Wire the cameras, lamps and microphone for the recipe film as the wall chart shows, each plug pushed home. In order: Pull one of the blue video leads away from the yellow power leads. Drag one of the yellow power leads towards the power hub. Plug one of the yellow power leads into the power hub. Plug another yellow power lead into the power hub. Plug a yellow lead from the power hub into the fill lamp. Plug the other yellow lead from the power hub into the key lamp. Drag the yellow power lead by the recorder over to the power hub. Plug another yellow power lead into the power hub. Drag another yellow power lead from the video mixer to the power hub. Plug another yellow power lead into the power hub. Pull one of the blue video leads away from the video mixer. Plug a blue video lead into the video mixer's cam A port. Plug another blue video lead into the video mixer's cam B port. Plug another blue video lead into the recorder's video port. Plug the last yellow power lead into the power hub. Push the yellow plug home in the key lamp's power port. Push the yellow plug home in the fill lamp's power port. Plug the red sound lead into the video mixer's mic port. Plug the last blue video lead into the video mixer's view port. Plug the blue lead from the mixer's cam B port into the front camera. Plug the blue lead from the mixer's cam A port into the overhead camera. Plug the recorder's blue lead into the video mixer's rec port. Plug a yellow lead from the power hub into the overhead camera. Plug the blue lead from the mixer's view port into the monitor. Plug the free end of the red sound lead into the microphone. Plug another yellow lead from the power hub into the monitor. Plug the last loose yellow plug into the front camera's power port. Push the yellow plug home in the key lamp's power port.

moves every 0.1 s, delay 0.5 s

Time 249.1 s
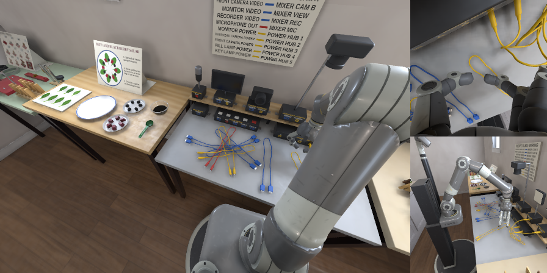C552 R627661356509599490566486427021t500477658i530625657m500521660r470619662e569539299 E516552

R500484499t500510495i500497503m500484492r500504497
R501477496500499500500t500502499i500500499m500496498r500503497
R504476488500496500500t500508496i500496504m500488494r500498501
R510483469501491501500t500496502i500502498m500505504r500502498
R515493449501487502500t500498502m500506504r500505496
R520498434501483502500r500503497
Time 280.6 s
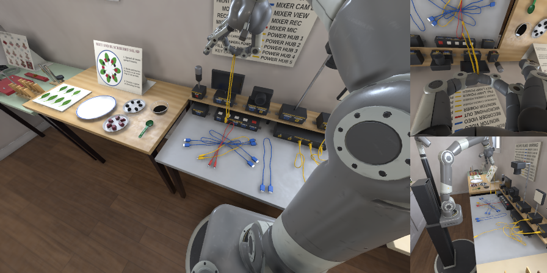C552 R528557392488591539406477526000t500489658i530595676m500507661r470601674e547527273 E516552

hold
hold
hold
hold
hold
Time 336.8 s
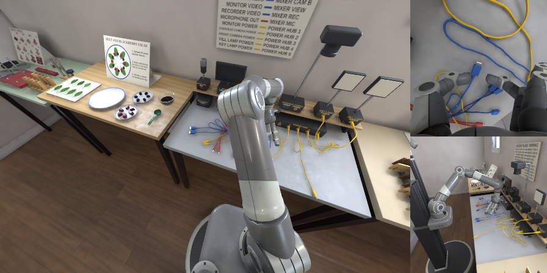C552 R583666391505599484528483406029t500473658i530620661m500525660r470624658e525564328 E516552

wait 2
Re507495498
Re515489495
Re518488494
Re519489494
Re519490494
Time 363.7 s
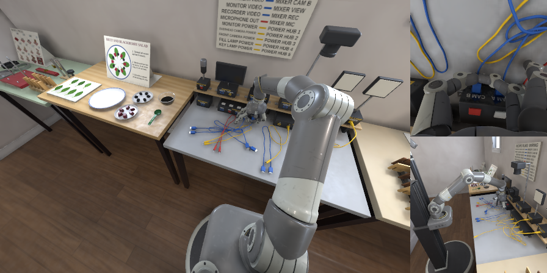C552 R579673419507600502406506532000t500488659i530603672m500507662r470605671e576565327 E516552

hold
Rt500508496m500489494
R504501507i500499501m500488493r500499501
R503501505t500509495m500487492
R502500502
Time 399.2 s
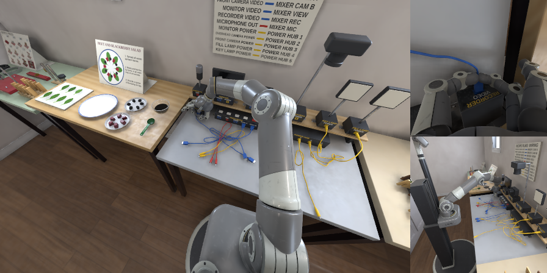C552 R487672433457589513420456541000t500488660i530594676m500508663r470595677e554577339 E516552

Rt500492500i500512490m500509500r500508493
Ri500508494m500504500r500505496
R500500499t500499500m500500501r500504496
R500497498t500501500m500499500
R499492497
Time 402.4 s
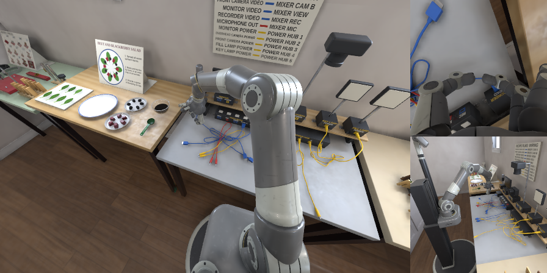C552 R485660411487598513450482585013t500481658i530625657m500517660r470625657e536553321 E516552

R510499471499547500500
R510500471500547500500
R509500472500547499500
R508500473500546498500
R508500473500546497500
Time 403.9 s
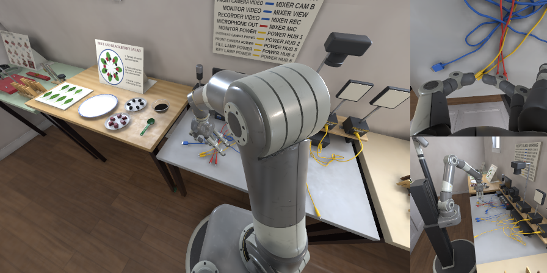C552 R500660365504600498583495445013t500481658i530625657m500517660r470625657e523535289 E516552

R500500499
hold
hold
R500502500500501500500
R500506499
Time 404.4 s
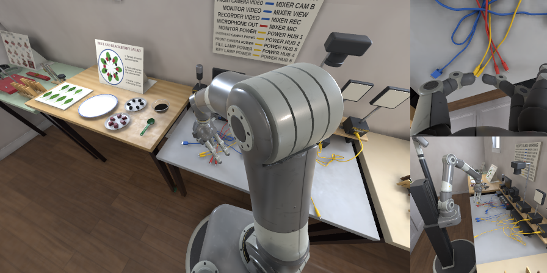C552 R501660362504600497572495431013t500481658i530625657m500517660r470625657e523534287 E516552

R501513498500502500500
R501518498500504500500
R501522498500504501500
R500523499500503501500
R500523499500502500500
R500520500
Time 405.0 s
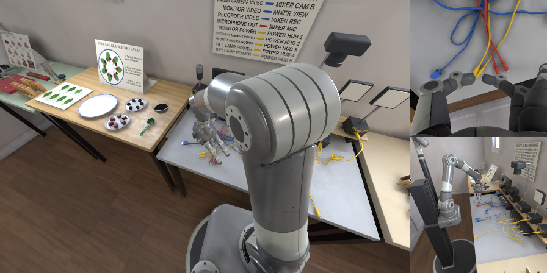C552 R501661362504600497572494431013t500481658i530625657m500517660r470625657e523535288 E516552

R500514500
R501507500
Rm500500501
hold
R499502499t500504500m500498502
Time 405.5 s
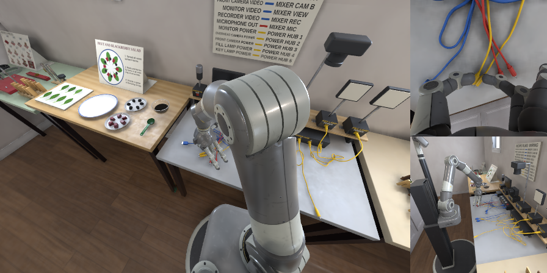C552 R501673361504600496568494427013t500481658i530625657m500517660r470625657e519538293 E516552

Rt500505500m500497502
hold
Rt500504500m500496501
Rt500504500m500496500
Rt500499500m500499500
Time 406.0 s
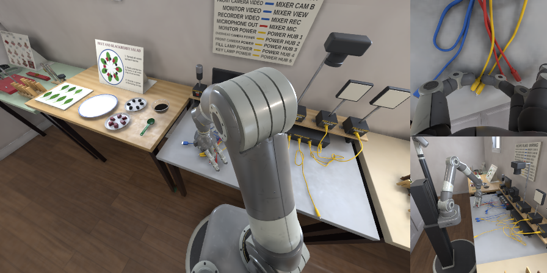C552 R502677361504600496568494427011t500481658i530625657m500515658r470625657e518540295 E516552

Rt500507495i500496503m500488493r500496503
Rt500507496i500493506r500494505
R500500500t500505498i500493506m500493497r500494505
R500496500i500493505r500495504
R500492500t500504498i500494505m500493497r500495504
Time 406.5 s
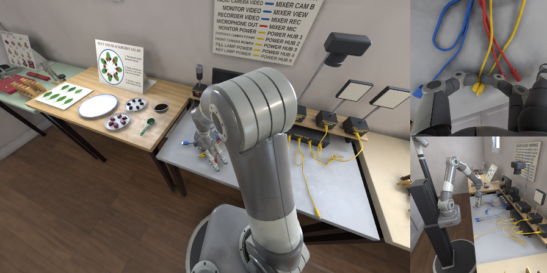C552 R501677361504600496568494427003t500486658i530625657m500512660r470625657e517540295 E516552

R500486500t500505497i500494505m500492496r500494505
R500482500i500492505m500491495r500493505
R500484500t500506497i500496503m500490495r500492505
R500490500r500492505
R500495501t500507496i500496502m500489494r500492505
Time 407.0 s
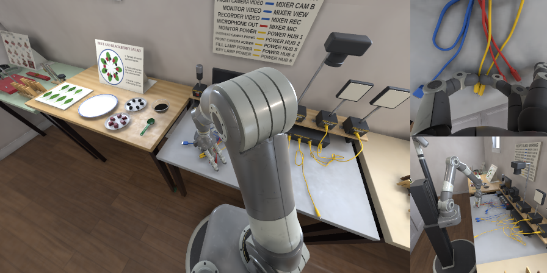C552 R501677361504600496568495427000t500488657i530618663m500510659r470618662e518539295 E516552

Rt500508496i500497502m500488493r500493504
Ri500496502m500487493r500493504
Rt500509495i500495503m500486492r500494503
hold
Ri500494503m500485491r500496502
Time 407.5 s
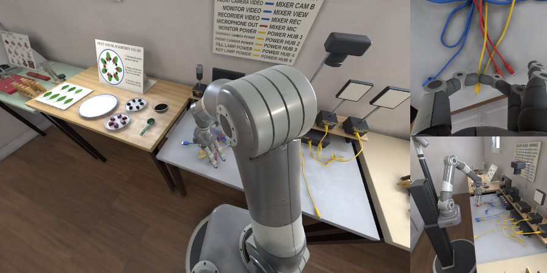C552 R501669361504600496568495426000t500488657i530611668m500509659r470609669e520537291 E516552

R500499499
R500493499t500510495i500496502r500497502
R500483500i500496502r500497501
R500468500
R501454500
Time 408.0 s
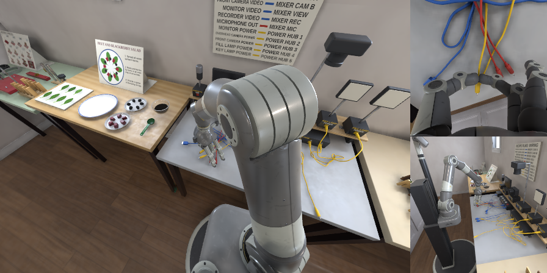C552 R501669361504600496568495427000t500488657i530604672m500509660r470599674e520537291 E516552

R502448500500499500500t500511493i500498501m500482489
R503449500500497500500t500513491m500479486
R506459501499494499500m500478485r500501500
R510473502499491499500t500514491i500501499m500477485r500502499
R514487503500486499500t500514490i500502498m500477484r500503499
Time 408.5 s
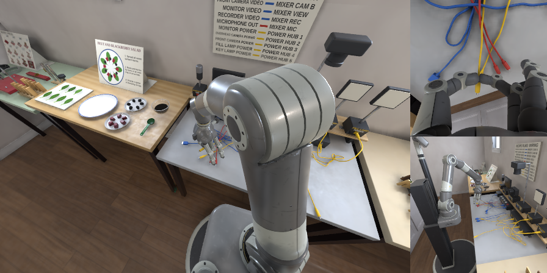C552 R501661361504600496568495427000t500489658i530597675m500510660r470595676e523534287 E516552

R520496503500481499500t500515490i500504498m500476483r500504498
R525499503500476499500t500516489i500504498m500475482r500505498
R529500504500472499500i500504498
R534501505501468499500m500474481
R538501505501465499500
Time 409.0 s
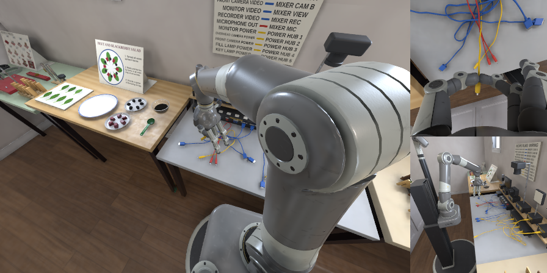C552 R504637362504600497574495433000t500489658i530596676m500510660r470596676e531529278 E516552

R540503505501463499500t500517488i500499500m500473480r500499500
R540505505502462499500
R539507505502463500500t500518487i500499501m500471479
R538508505501464500500i500499501m500471478r500499501
R537510506502465500500
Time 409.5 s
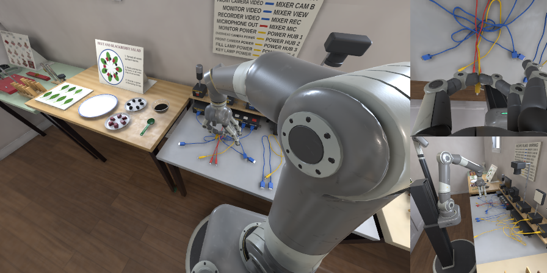C552 R521637364506600501598494483000t500489658i530601673m500510660r470601673e538528275 E516552

R535511505502467500500t500520486i500498501m500470477r500498501
R534511504502468500500i500498501m500469476
R533511505501469500500t500520485i500498501m500469475r500498501
R534511505501469500500t500521484i500498501m500468474r500498501
R533511505501469501500
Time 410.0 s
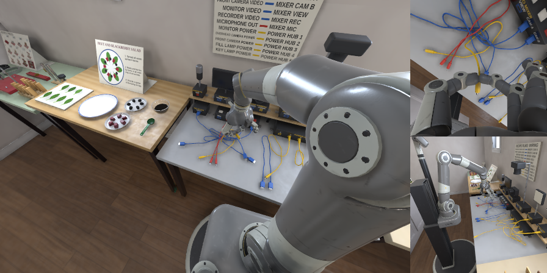C552 R541640367504600507588493546000t500489658i530600674m500509661r470600674e542527273 E516552

R532510504501470501500i500497501m500467473r500498501
R532510504501470501500
R533510505501469501500
R534511506501468501500
R535512505501467501500
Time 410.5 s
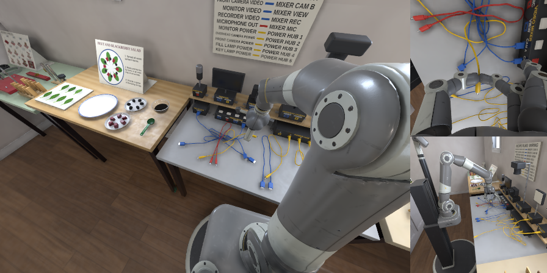C552 R560646370497599510545492589000t500489658i530598675m500510661r470598675e546528278 E516552

R536511505500466501500
R538511506500465501500
R537510506500465501500
R535508506500467501500
R531505505500470501500e518516519
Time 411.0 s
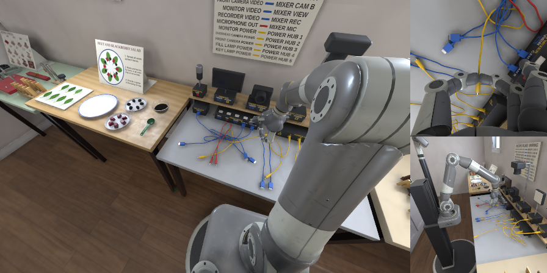C552 R578652372489599507486491599000t500489658i530595676m500510661r470596676e552532290 E516552

R527503504500474500500
R521501504500480500500
R517500503499484500500
R512502502499489500500
R507508501500493500500
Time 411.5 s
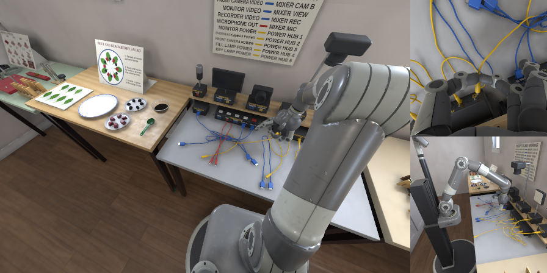C552 R598658375485599498429490569000t500489658i530595676m500510661r470596676e565540303 E516552

R504518500t500520485i500499501m500469475r500498501
R502526500500498500500t500517488i500495502m500473480r500495502
R501526501t500514491i500492503m500477485r500493503
R500519500t500511493i500494502m500482489
R500509499t500513491i500500501m500479486r500499500
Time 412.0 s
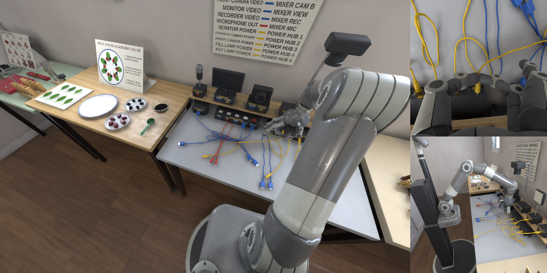C552 R609659377485599491408490538000t500489658i530595676m500510661r470596676e572546309 E516552

Rt500512492i500502499m500480487
Rt500511493i500503499m500482489r500503499
Ri500503499r500503499
Ri500503499r500503499
R500500501
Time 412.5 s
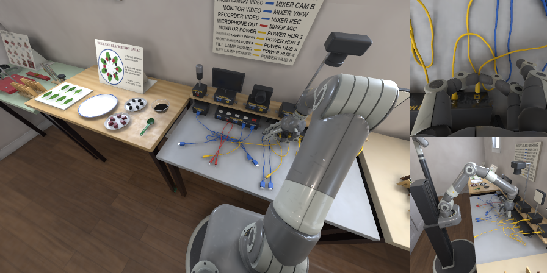C552 R610671377485598490407490535000t500489659i530588678m500509661r470590678e575551313 E516552

R501500503
R501499504500501500500
R501499505
R501500504500501500500
R501501504
R502502505
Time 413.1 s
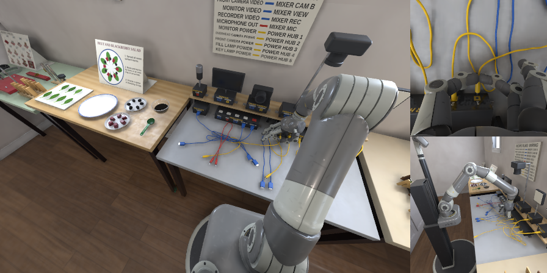C552 R610671378486599491407490535000t500489659i530593677m500509661r470593677e575551313 E516552

R501504505
R501505504
R501504503
R501502503
R501500503t500512492i500501499m500481487r500501499
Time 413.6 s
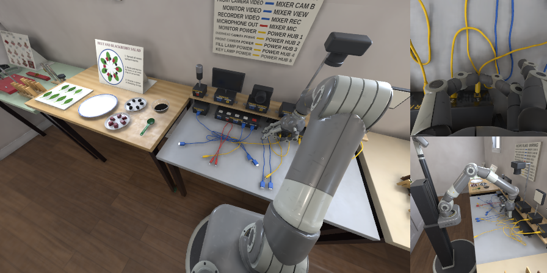C552 R611671381486599491407490536000t500489659i530593677m500509661r470593677e576553315 E516552

R502499504t500514491m500477485
R502498505t500516489m500475482
R502497505t500518487m500472479
R503497505t500520485m500469476
R503497506t500522483m500466472
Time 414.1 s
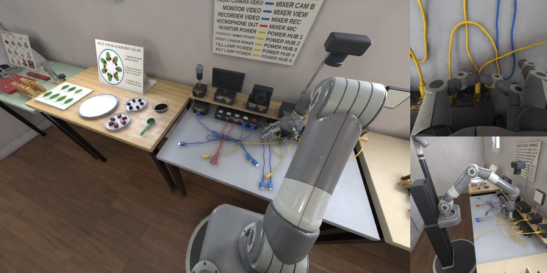C552 R611673382485599491407490536000t500489659i530593677m500510661r470593677e576554316 E516552

R503497507
R503497508
R504497509
R503498508
R503497508
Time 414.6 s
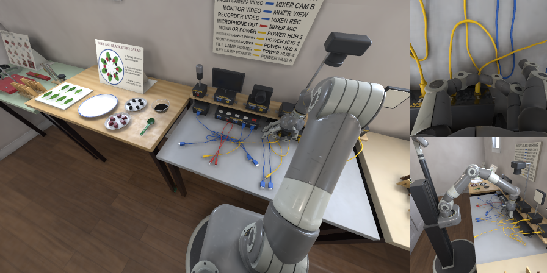C552 R612672383485598490407490536000t500490659i530594676m500510661r470594676e577555317 E516552

R503497509
R504497510
R504497511
R505497512
hold
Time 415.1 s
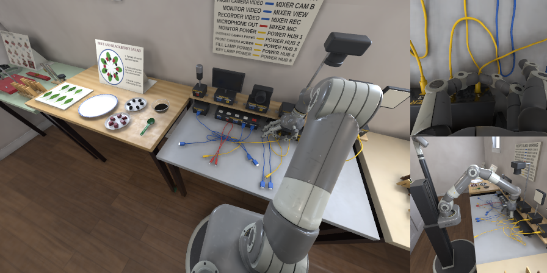C552 R612672384485598490408490537000t500489659i530594676m500509661r470594676e577556318 E516552

hold
R504497510
R503498508
R502498505
R500498501
R499498499
R499499498
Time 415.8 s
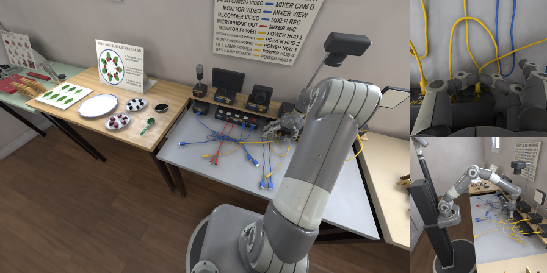C552 R613672384485598490408489537000t500489659i530594676m500509661r470594676e578556319 E516552

R499499498
hold
hold
R500499500
R501499503
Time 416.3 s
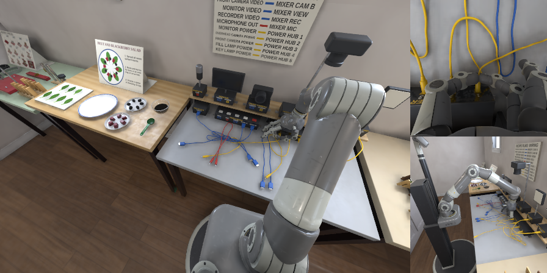C552 R612672383486599491407490536000t500489659i530594676m500509661r470594676e577555317 E516552

R502499504
R502499505
R501498503
R500498501t500522483i500501500m500466472
R500499500t500515488i500508496m500474480r500508496
Rt500502495i500517491m500492492r500517491
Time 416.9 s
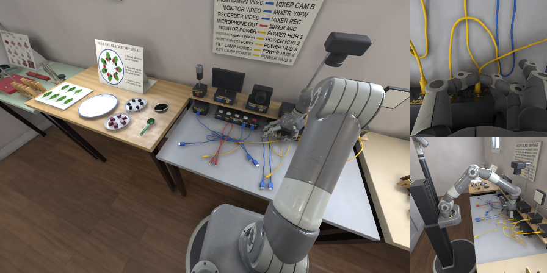C552 R612672384485598490407490536000t500489659i530594676m500509661r470594676e577555317 E516552

Rt500493498i500522487m500505498r500522487
Rt500491500m500508499r500518489
Rt500492500i500514490m500509500r500513490
Rt500495501i500510492m500506501r500510493
Rt500499500m500502500r500507494
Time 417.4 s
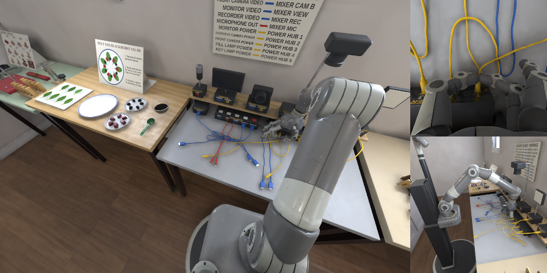C552 R612672383485598491407490536000t500489659i530596675m500509661r470595676e577555317 E516552

R500499500m500499500
R499495498m500499500
R498490495r500501499
R496484489
R494482483
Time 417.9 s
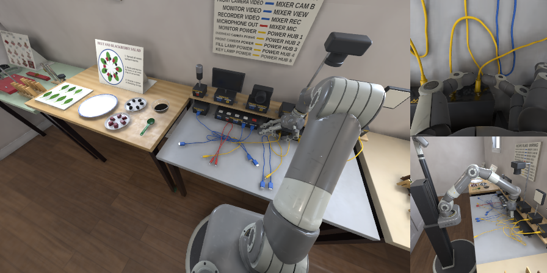C552 R612672384486599491407490536013t500481658i530621660m500517660r470620660e577555317 E516552

R492488479
R492495479
R494499484
R496499490
R498499496
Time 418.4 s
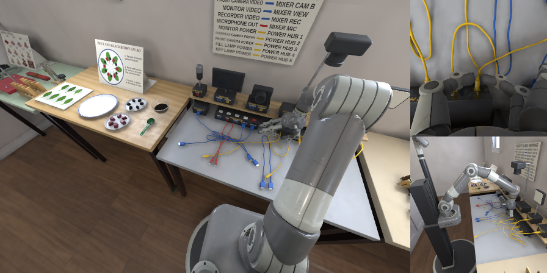C552 R611668381486599491407490536012t500481658i530624657m500517660r470624657e576552314 E516552

hold
R500501500
hold
hold
hold
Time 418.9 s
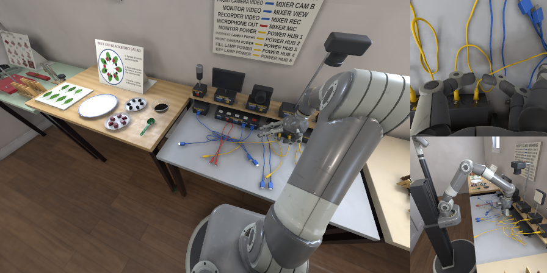C552 R608664372486599491407490536012t500481658i530624657m500517660r470624657e572545306 E516552

R504494500501500500500t500496500m500503500
R512485499504501500500e500495493
R529472498509502501500t500497500m500503500e505491484
R545462498513502501500
R557457498517503501500
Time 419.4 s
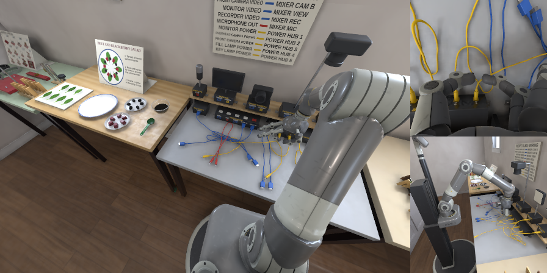C552 R608664372486599491407490536012t500481658i530624657m500517660r470624657e572545306 E516552

R563458498519504501500
R565467498520504501500
R564479498520503500500
R560491499518503500500
R550499499516503500500
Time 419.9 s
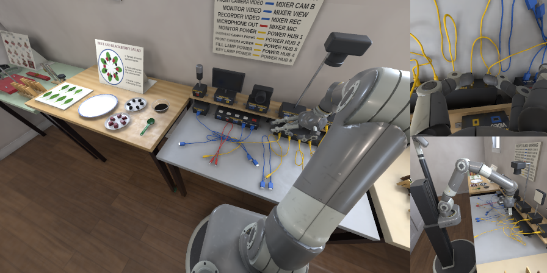C552 R623650372485599507408483536018t500478658i530624657m500520660r470624657e575541300 E516552

R529504501510502499500
R509507503
R500511508
R500517510501501500500
R501519510502501500500
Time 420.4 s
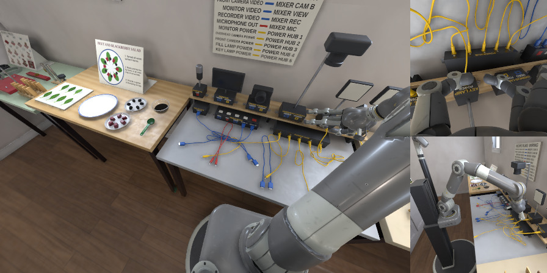C552 R657637371485590541411469534018t500478658i530624657m500520660r470624657e589543290 E516552

R500517509502500499500
R500513507
R500508505501500500500
R500503502
hold
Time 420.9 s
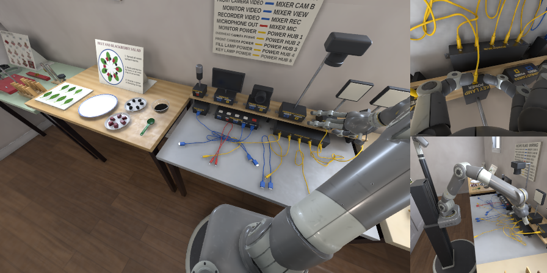C552 R662643375486587547411467533018t500478658i530624657m500520660r470624657e596546290 E516552

hold
R500502499
R500503499t500505500m500496500
R500502499t500506500m500495500
Rt500506500m500495500
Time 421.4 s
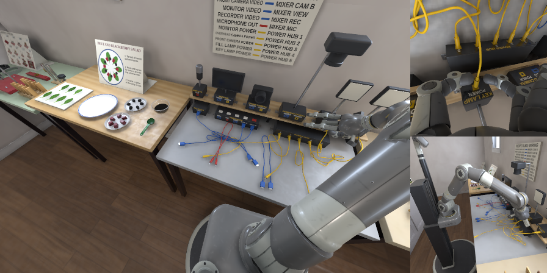C552 R662648378486586549411467532018t500478658i530624657m500520660r470624657e598549292 E516552

Rt500504500m500495500
Rt500503500m500495500
Rt500503500m500495500
Rt500504500m500495500
Rt500499500m500499500
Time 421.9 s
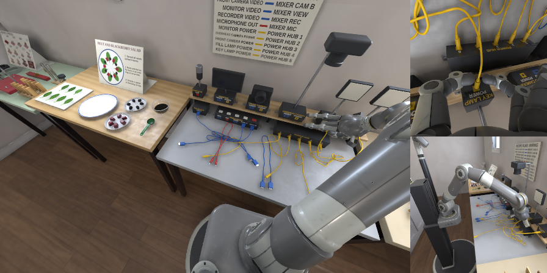C552 R662649377486586549411467532011t500482658i530624657m500517660r470624657e598549292 E516552

Rt500508495i500497503m500487492r500497503
Rt500516489i500493506m500475482r500494505
Rt500522485m500468475r500493506
Rt500520486i500492506r500492506
Ri500492506r500492506
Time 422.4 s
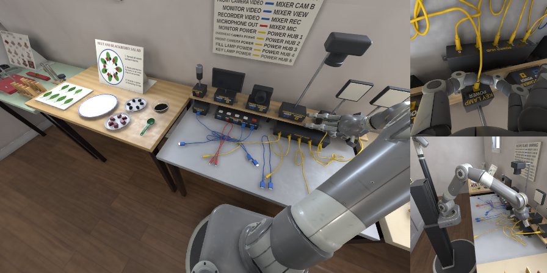C552 R662649377486586549411467532003t500486659i530624657m500511661r470624657e598549292 E516552

Rt500519487i500492506m500470477r500492506
Rt500517489i500492505m500473481r500492505
Rt500515491i500492505m500476484r500492505
Rt500513492m500479486r500492505
Rt500510494i500495503m500483490r500493504
